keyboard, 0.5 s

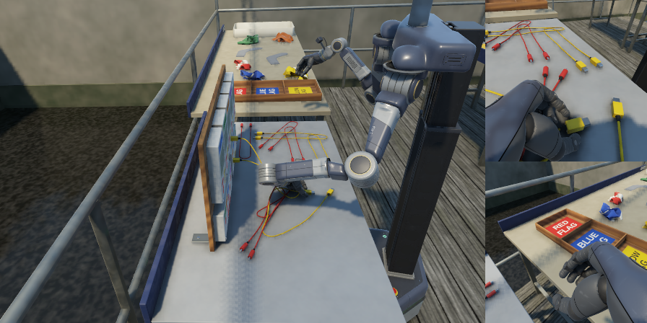R 285 562 1776, -57 79 -24, -43 -4 90, 26, tips 15 26 124, 21 67 126, 4 67 125, -12 68 122, -28 70 109. L 214 795 1058, 61 79 -4, -11 4 -99, 17, tips 16 -24 124, 15 -69 125, 7 -43 74, -10 -41 66, -22 -39 59. Base. Camera 809, -2 53 85, 100 3 0

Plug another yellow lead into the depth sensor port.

R> x1 L> x6 thumb 0 -4 0 index 0 6 0
